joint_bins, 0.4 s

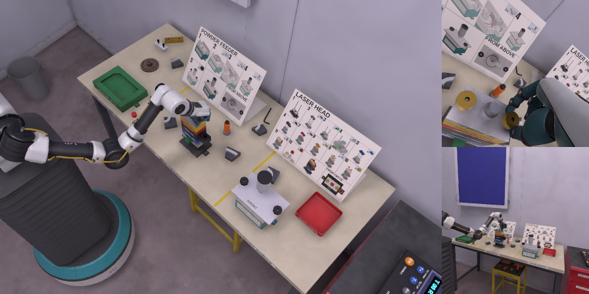R joints 49 23 81 18 -92 2, 614 -401 225, 0 0 -100, 99 -13 0, 4, tips 5 34 125, 26 62 126, 7 44 70, -10 42 62, -21 41 55. Torso joints 390. Base. Camera 11 -1171 1503, 38 40 -84, 73 -69 0

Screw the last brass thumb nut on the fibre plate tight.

128 128 128 128 128 128 0 132 129 127 124 129 128 128 128 128 128 128 128 128 128 128 128 128 128 128
